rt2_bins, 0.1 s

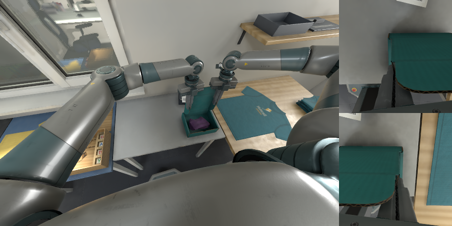R 484 -415 193, -13 4 -99, -20 -98 -1, 2. L 494 -243 193, -13 -1 -99, 8 -100 0, 2. Base. Head -15 56. Camera 125 -22 747, 54 -14 -83, -26 -97 0

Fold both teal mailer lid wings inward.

0 121 128 125 129 120 128 249 121 128 125 126 121 127 250 128 128 128 128 128
